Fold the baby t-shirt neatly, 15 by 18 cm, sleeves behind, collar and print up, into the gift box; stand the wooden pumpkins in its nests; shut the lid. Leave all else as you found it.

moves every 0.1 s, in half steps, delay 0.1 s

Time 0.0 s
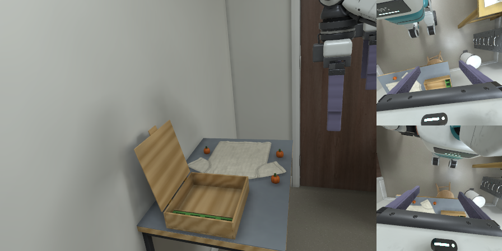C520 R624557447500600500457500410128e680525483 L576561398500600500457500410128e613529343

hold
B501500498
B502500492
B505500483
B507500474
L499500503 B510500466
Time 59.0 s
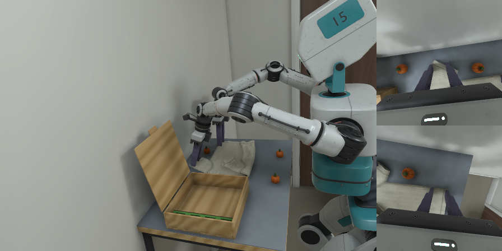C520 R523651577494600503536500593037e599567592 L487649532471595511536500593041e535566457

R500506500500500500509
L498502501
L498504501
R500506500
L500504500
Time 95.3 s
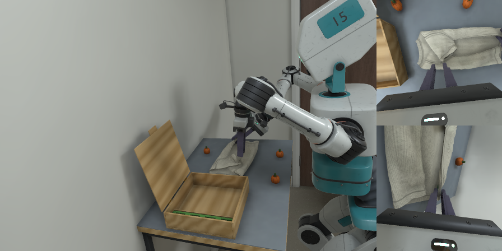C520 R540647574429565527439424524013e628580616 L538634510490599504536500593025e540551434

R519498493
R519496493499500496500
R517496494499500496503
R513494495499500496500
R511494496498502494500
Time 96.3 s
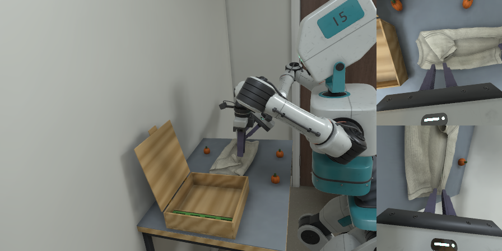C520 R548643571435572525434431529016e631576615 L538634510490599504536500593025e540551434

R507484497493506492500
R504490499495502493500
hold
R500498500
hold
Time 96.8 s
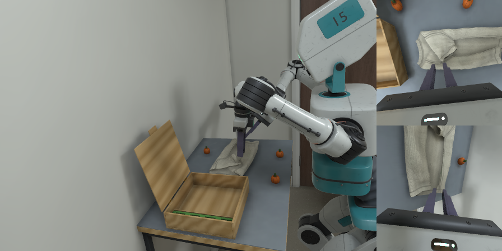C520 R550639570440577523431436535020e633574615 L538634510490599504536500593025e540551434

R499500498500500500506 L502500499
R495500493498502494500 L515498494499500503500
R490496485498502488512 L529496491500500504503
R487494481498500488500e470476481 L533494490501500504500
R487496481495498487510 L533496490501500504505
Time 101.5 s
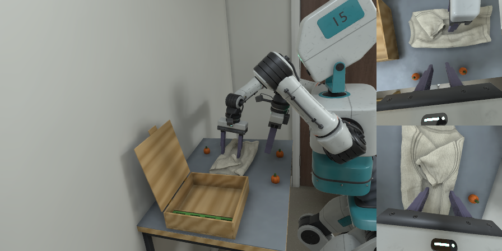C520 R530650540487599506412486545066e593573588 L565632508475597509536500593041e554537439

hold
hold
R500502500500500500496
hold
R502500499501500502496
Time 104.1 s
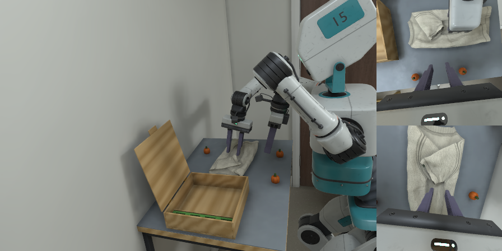C520 R533646539483598508414481548038e595570589 L565632508476597509536500593041e554537439

R500486506497512499500 L499500509
R502488510497514497500 L500500511501500502500
R502488516495518498500 L500500513
R503490525495522498500 L501500515501500502500
R504490528495528498500 L503500520501500504500
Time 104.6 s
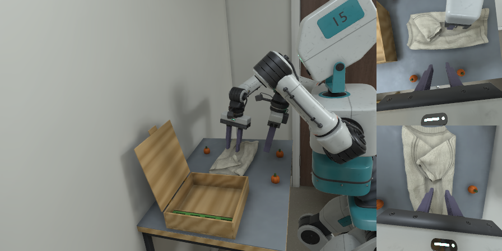C520 R533643542486599507421484559038e596569590 L565632511474596510536500593041e554537442

R506490532495530498500 L503502526
R504490535493532498500 L503502531503500503500
R505492537492536496500 L504502535504500505500
R508492538494536496500e518492513 L506502538502502506500
R507492536497536497500 L505502541501502504497
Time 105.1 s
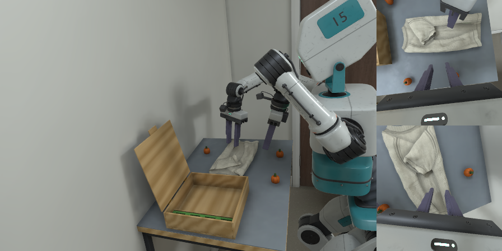C520 R535640551490599504442490581038e600569594 L566632519471595511536500593041e557536449

R504492535497534497500 L505502541501500504500
R506496532495534498500 L505504543502500506500
R506498528495532498500 L505504543
R505498524497530497500 L505504543503502503500
R504500522499528496500 L503504542503502503500
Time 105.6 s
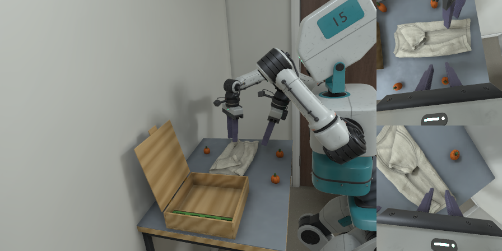C520 R536638560494600503471496596038e604568597 L567633530467594512537501593038e561537461

R504500518499526498500 L501502538503500503500
R503500509500516500500 L500502523501500504500e491516521
Le463530509
R500500500500500500500 Le453540505
Le445552506
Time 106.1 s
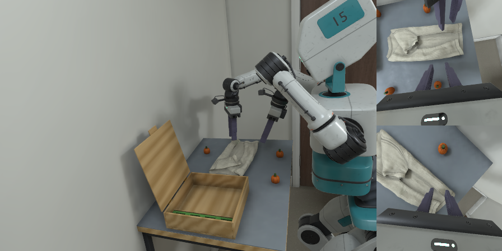C520 R537638564496600503489497599038e606567599 L568634538465592514538501593038e560541467

Le451552505
R500500500500502500500 L501500502e461548510
R502502506497512499500 L499502515e482532515
R503504514497524499500 L498504529501500502500e501514521
R505504519497530499500 L497506533501502504500
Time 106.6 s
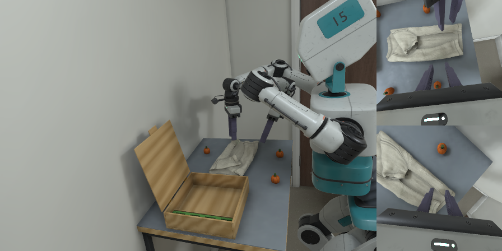C520 R537638564496600502493498600038e606568599 L568634539465592514537500593038e549554470

R504504518499530498500 L495506534
R504506516499530496500 L494508534
R503506514499528498500 L492508535501500502500
R505506513499526498500 L492510535
R504504511499524498500 L491510533503502501500
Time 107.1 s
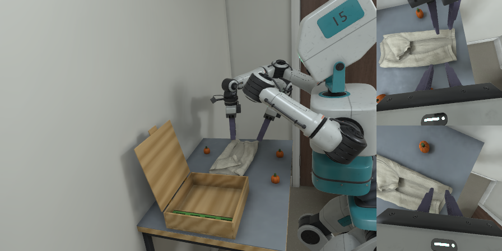C520 R538640569499600501521499598038e607568600 L566636549463592515538501592038e552557477

R502506510499520498500 L488510532503502501500
R503508507499516498500 L488512530501502504500e501524519
R502508506500512500500 L489512528e496530518
R500506504500506500500 L492512524e497526514
R501506502500502500500 L492510520e496524512
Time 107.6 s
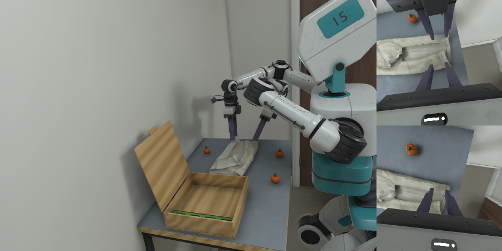C520 R539642571500600501538499592038e608568601 L563639557461591516539501592038e553562483

R502506499 L492510514e493526509
R500506500 L493510509e493520505
R500508500 L494512507e493520503
R500508500 L496510506e493520503
R500508500 L496510506e493520503
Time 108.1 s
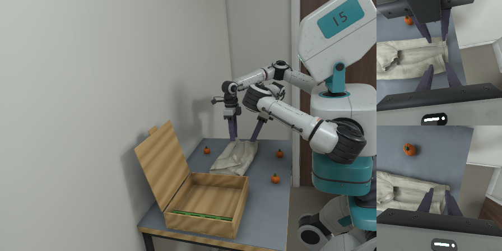C520 R539643571500600501539499592038e608569601 L561642561461591516539500592038e552569485

R500508500 L497510503
R500508500 L498510501
L498506501
R500502500
hold
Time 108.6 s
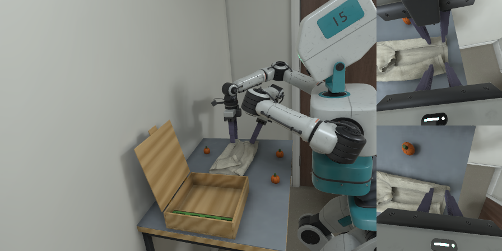C520 R539645571500600501539499592038e608570601 L560644562461591516539500592038e551572486

hold
L502502499
R500506500498500501500 L500506500
R500512500 L497512499502500499500
R500516500 L496516500
R500516500 L495516498
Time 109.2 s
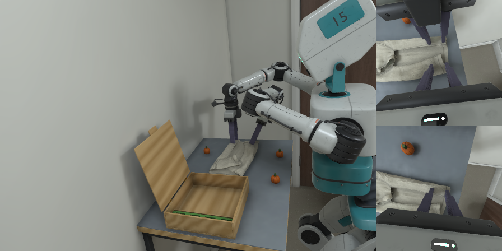C520 R540647571500600500539500592038e608571602 L560646562461591517539500592038e550572486

R501512502 L495516498
R501508502 L496516500
R500510500 L496514500
R500512500 L496514500
R500510500
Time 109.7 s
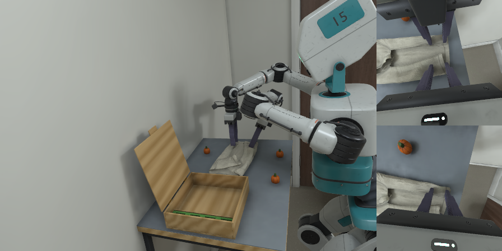C520 R540650571500600500539500592038e608572602 L559650561461591517539499592038e549574486

L499510496
hold
L499508498
hold
R500506500
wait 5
R500506500499500498495 L499508498498500501495
hold
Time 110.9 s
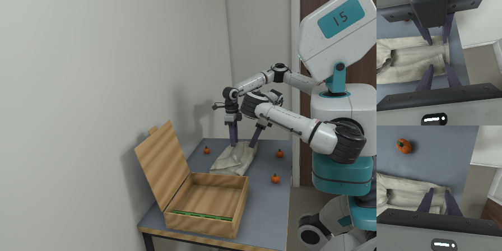C520 R540651571500600500539500592038e607573602 L559650561461590518539499592038e549574485

hold
hold
hold
hold
R500506500500500500495 L499508498499500498495
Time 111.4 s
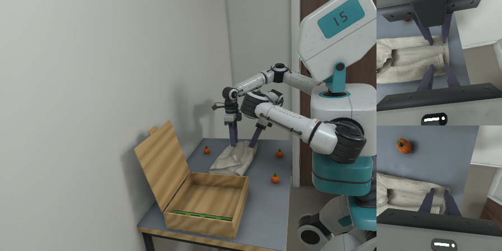C520 R540651571500600500539500592033e607573602 L559650561461590517539499592033e549574486

hold
hold
hold
R500506500498500501495 L499510498498500501495
hold
hold
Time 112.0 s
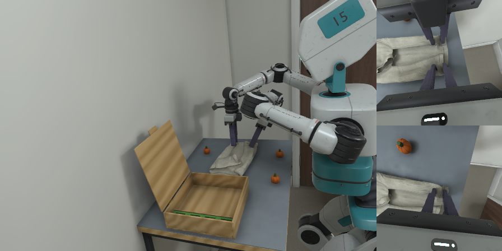C520 R539651571499600500539500592024e607573602 L559650561461590518539499592024e549574485

R500508500 L499508498
R500508500499500498495 L500508500499502498494
hold
hold
hold
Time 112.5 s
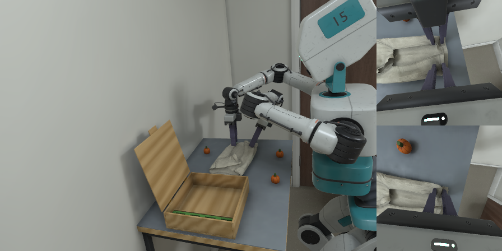C520 R539651571500600500539500592019e607573602 L559650561461590518540499592019e549574485

R500508500500500500494 L499508498497500499495
hold
hold
hold
R501508502499500498496 L498510501500500500495
L500508500
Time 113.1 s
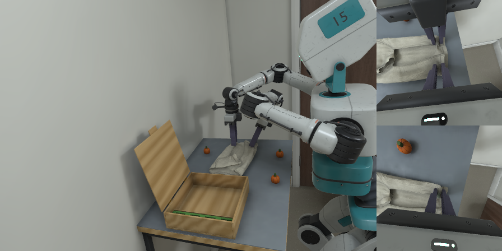C520 R539651571500600500539500592014e607573602 L559650561461591517540499592015e549574485

R500508500500500500497
hold
R501508502500502500497 L499508498497500499497
hold
R501506502499500498500
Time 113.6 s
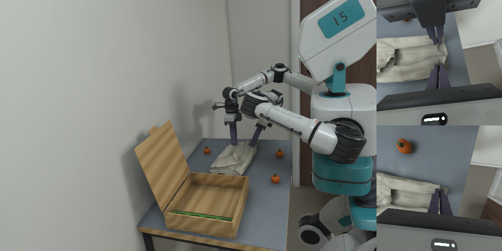C520 R539651571499600500540500592005e607573602 L559650561461590517540500592005e549574485

hold
R500508500 L498510501
R501508502500500500490
L499508498
L499508498500500500500
